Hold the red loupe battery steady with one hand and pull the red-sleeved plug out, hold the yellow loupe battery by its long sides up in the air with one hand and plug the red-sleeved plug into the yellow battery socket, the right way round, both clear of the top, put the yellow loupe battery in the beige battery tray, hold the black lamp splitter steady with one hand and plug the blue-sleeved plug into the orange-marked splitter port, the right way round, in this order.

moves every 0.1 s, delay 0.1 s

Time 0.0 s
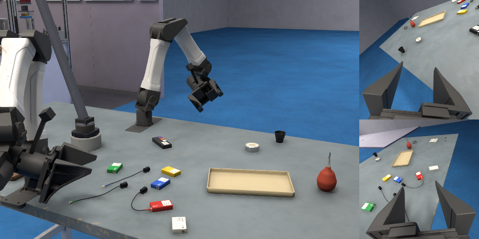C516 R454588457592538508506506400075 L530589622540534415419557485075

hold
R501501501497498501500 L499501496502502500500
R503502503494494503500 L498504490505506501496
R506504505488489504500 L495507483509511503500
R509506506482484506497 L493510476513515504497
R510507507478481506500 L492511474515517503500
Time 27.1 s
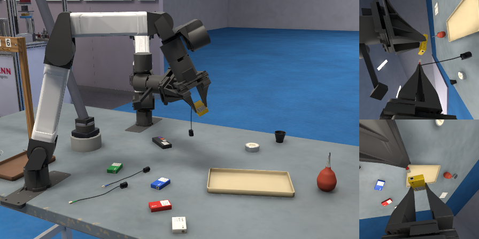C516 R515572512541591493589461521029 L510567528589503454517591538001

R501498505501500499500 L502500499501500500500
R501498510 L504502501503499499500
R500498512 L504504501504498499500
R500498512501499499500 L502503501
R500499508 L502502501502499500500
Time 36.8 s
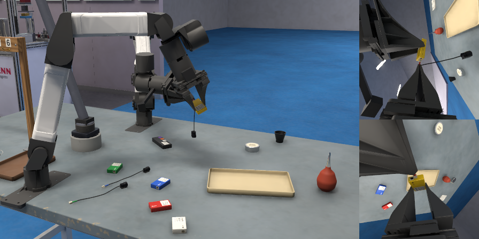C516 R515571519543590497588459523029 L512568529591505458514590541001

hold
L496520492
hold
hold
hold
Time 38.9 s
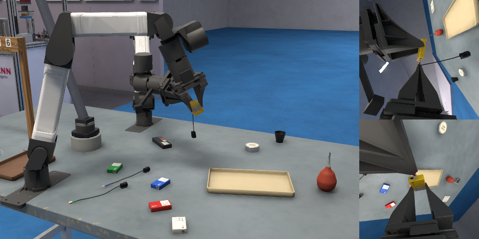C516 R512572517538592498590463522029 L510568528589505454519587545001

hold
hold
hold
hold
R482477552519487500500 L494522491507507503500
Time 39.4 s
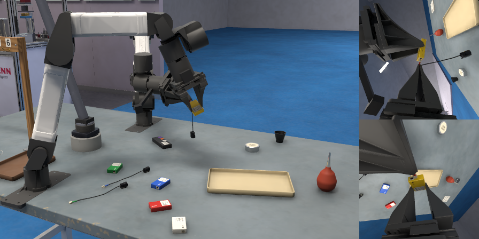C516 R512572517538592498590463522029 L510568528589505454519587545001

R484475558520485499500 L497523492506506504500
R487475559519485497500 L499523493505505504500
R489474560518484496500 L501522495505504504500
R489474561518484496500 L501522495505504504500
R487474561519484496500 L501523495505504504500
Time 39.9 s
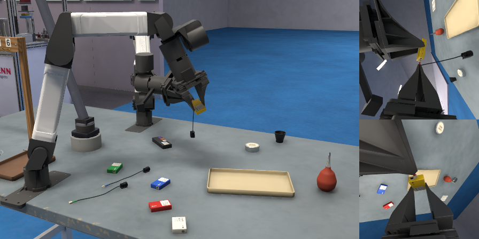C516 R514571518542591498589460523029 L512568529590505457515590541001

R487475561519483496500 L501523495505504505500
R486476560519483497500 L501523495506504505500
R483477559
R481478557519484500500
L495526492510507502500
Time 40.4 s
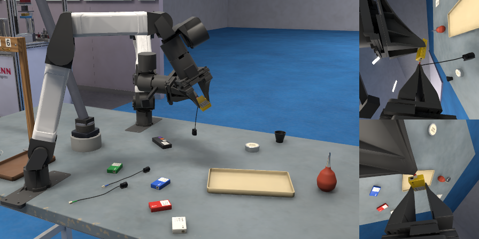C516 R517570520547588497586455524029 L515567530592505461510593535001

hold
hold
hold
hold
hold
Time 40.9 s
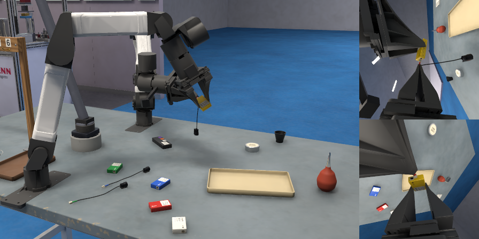C516 R517570520547588497586455524029 L515567530592504461511593535001

hold
hold
hold
hold
hold
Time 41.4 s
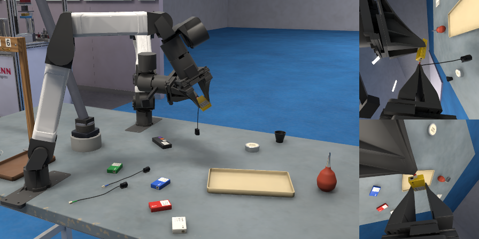C516 R517570520547588497586455524029 L515567530592504461511593535001

R477480556519484502500 L491526490511508502500
R474481554520484504500 L487527488513510501500
R472482553521485505500 L486527487514511500500
R471482552521485506500 L486527487514511500500
R471482552521485506500 L486526487514511500500
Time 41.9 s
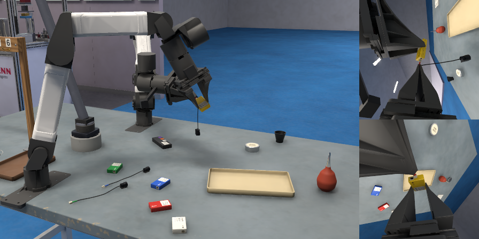C516 R516570519545589498587456524029 L513567530591504459513592538001

R471482551521486506500 L485526486514511500500
R471481551521486505500 L485526487514511500500
R472481551521486505500 L484526487513512500500
R472481551521487506500 L484526487513512500500
R472481551522487506500 L484526487513512500500
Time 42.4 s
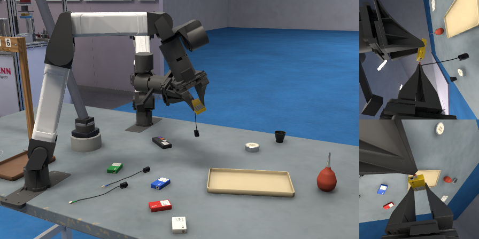C516 R513572518540592499590461522029 L511568528589505456517588543001

R473480551522487505500 L484525487513512500500
R474479551522487505500 L484525488513511499500
R476479551 L486525489512511500500
hold
hold
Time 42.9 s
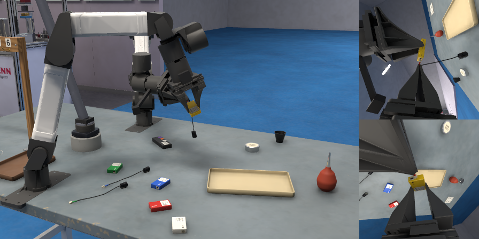C516 R510573517534594500592467521029 L508569527588504452522585548001

hold
hold
hold
hold
hold
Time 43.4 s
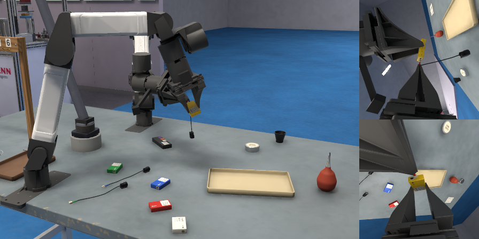C516 R510573517534594500592467521029 L508569527587504452522585548001

hold
hold
hold
R483477555520486500500 L493524492508507503500
R486476556519486498500 L497524493506505504500
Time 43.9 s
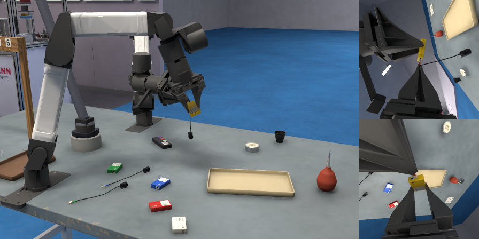C516 R510573517534594500592467521029 L508569527587504452522585548001

R489475558519486496500 L499523494505505504500
R490475558519485496500 L501523494505505504500
R489475559519485496500 L500523494505504504500
R487475559519484497500 L500524494506504505500
R488476559518484497500 L500524494506504505500
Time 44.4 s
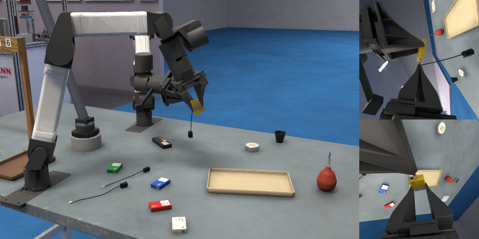C516 R513571518540592498590462522029 L511568528590504456517589543001

R488475560519484496500 L501524494506505505500
R488475560519484496500 L501523494506504504500
R488475560519483496500 L501523494506504504500
R486475560518483497500 L501524495506504504500
R486474561518483496500 L501524495505504505500
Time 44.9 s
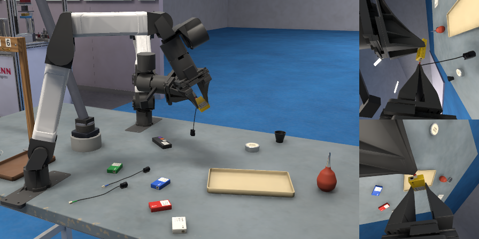C516 R517570520546589497586456524029 L514567530592504461512592537001

R486474561518483496500 L502524496506504505500
R485475561518483497500 L502525495506504504500
R483477560 L499526494
R480478559518482500500
hold
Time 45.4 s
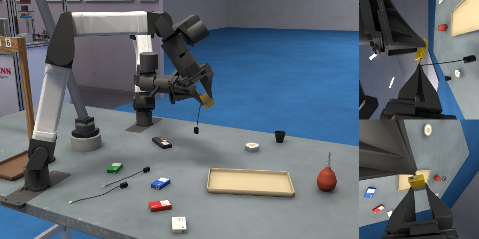C516 R520568521552585496583451525029 L517566532593504464508595530001

hold
hold
hold
hold
hold
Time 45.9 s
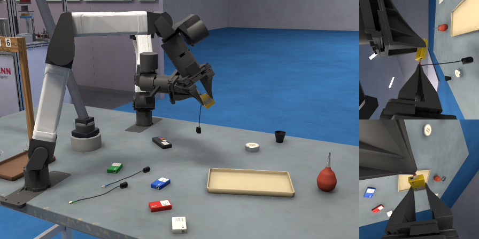C516 R520568521552585496583450525029 L517566532593504464508595530001

hold
hold
hold
hold
R476481556519483503500 L492528490513508502500
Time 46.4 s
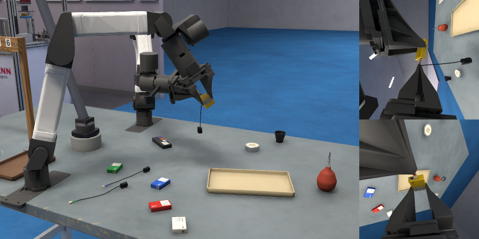C516 R520568521552585496583450525029 L517566532593504464508595530001

R473482555520484505500 L488529488514510501500
R471483554521484506500 L486529487515511501500
R471483553521484506500 L486529487515511501500
R471484553521484506500 L486529486516511500500
R471484552521485506500 L486528486516511500500
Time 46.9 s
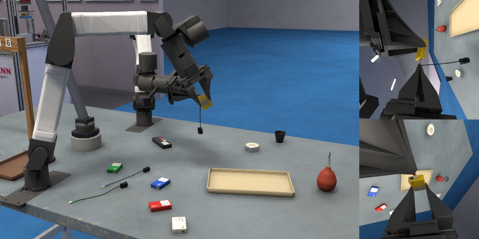C516 R518569520548587497585454524029 L515566530592504461510594533001

R471484552521485506500 L485528486516512500500
R471483551521485506500 L485528486515512500500
R470482551521485506500 L485527486514512500500
R470482551521486506500 L484526486514512500500
R470482551521486506500 L484526487514512500500
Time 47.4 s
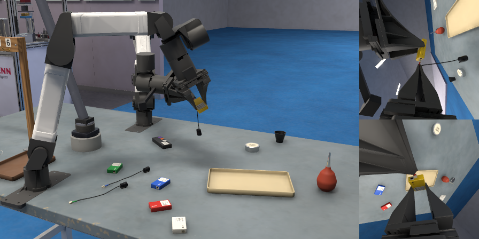C516 R515571518542591498588459523029 L512568529590504457515590541001

R470481551521486506500 L484526487514512499500
R471480551522487506500 L484525487514512499500
R470480551522487506500 L483525487513512499500
R471479551522487506500 L483525487513512500500
R471479551522488506500 L482525488513512500500
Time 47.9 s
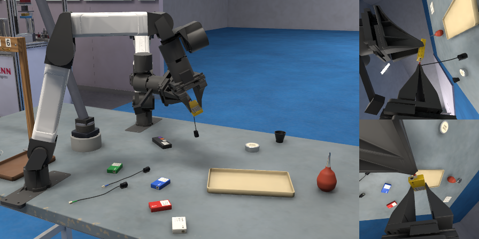C516 R511572517536593499591465521029 L509569527588504452521586547001

R471478550523488506500 L482525488513512499500
R473478551523488505500 L482524488513511499500
R476477551
L487524489
hold
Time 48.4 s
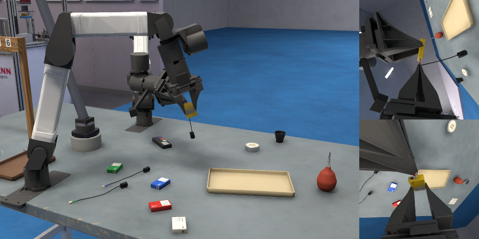C516 R507573516529596501594471520029 L505569526586505449526582551001

hold
hold
hold
hold
hold
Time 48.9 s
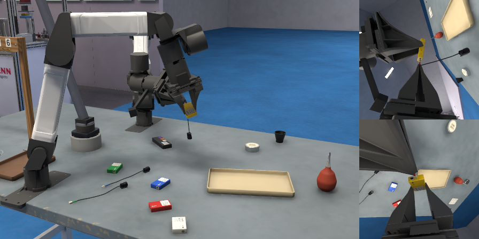C516 R507574516529596501594471520029 L505569526586505449526582551001

hold
hold
hold
hold
hold
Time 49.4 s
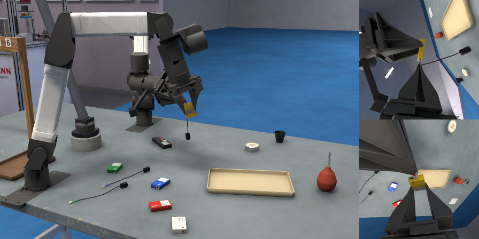C516 R507574516529596501594471520029 L505569526586505449526582551001

hold
hold
hold
hold
R483481545519490502500 L490520491508508501500
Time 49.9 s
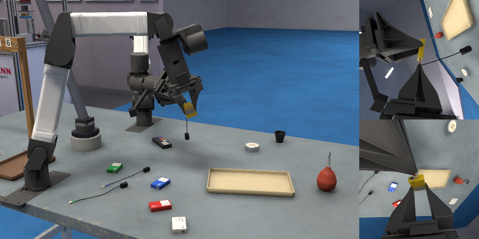C516 R507574516529596501594471520029 L505569526586505449526582551001

R486486539516491502500 L491516493507507501500
R489489533513492501500 L492514495506506501500
R492491527511494501500 L494512496505505500500
R494493520508495501500 L494510497504505500500
R496496514506497500500 L494508497503504500500
R499498507503498500500 L495506498503503500500
R500501501501499500500 L498503500502501500500
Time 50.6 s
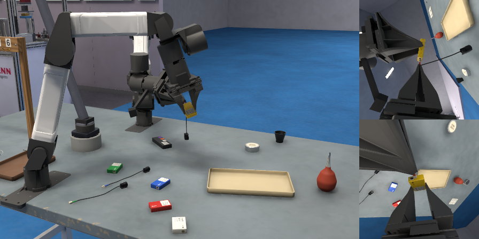C516 R507574515529596500594471520029 L505569526586504449526582551001

R500500500
R500500502501499500500
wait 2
R501500498501500500500 L498500499500502500500
R503499497500500499500 L499499499499501501500
R514495502499500493500 L507498503494497504500
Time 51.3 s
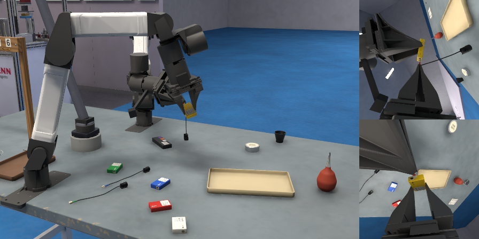C516 R508574514529596499594471520029 L505570526586505449526582551001

R524491508497499487500 L516497508489493507500
R522492506497500489500 L515497508491493505500
L507499505496496502500
R503498501500500498500
hold
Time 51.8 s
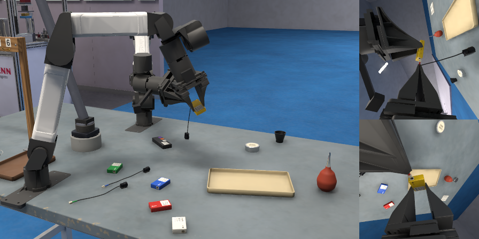C516 R514572516540591496590461521029 L509569528589505454517588544001

hold
L501500501
hold
hold
hold
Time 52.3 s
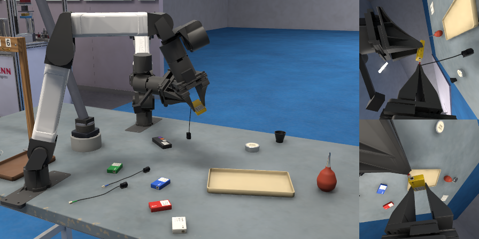C516 R514572516541591497589461521029 L510569528589505455517588544001

hold
hold
hold
hold
hold
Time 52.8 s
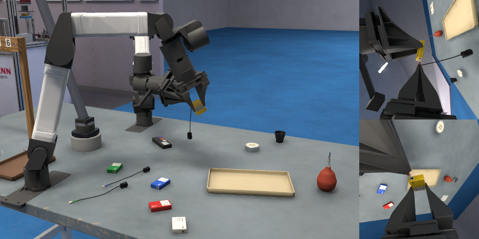C516 R514572516541591497590461521029 L510569528589505455517588544001

hold
hold
R501499501 L502499501499499500500
R501499501499499499500 L502498501498499501500
L502498501
